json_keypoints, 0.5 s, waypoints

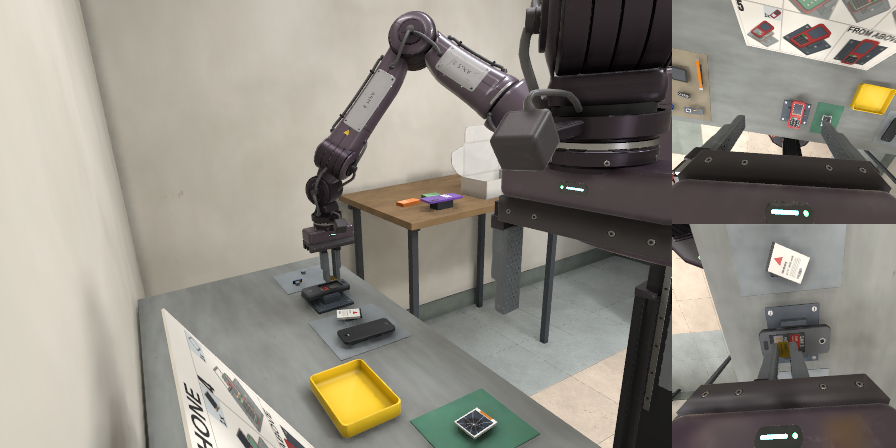R 361 -538 62, 0 0 -100, 99 -10 0, 15. L 527 122 294, 0 0 -100, 0 -100 0, 110. Base. Camera 810 267 466, -48 -83 -29, -85 52 -7
{"right": {"points": [360.9, -538.6, 181.7, 343.4, -536.4, 61.8, 378.0, -539.9, 61.7]}, "left": {"points": [527.5, 121.4, 413.6, 527.1, 56.5, 293.5, 527.1, 186.5, 293.7]}, "base": [0.0, 0.0, 0.000]}

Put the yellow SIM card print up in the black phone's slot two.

{"right": {"points": [360.7, -538.0, 164.7, 344.0, -536.5, 44.7, 377.8, -539.9, 44.7]}, "left": {"points": [527.7, 121.1, 413.5, 527.3, 56.2, 293.5, 527.3, 186.2, 293.6]}}
